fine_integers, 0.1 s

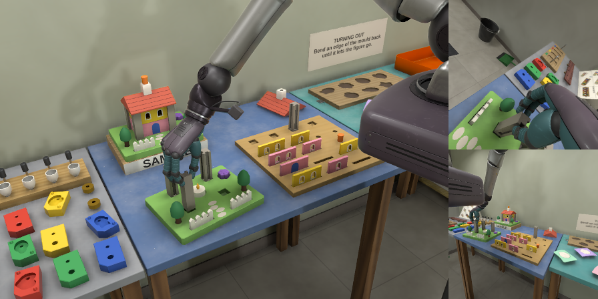R 493 289 104, 1 1 -100, 0 100 1, 18, tips 16 31 125, 24 65 125, 6 63 125, -10 42 60, -21 40 54. Base. Camera -181 748 671, 64 -56 -52, -67 -74 -4
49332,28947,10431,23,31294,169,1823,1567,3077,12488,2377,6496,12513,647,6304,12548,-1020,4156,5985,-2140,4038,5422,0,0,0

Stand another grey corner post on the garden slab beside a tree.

49363,28970,10140,29,31292,172,300,1596,3648,12366,2270,6193,12442,610,5966,12410,-1030,4156,5983,-2093,4039,5430,-4,-7,0
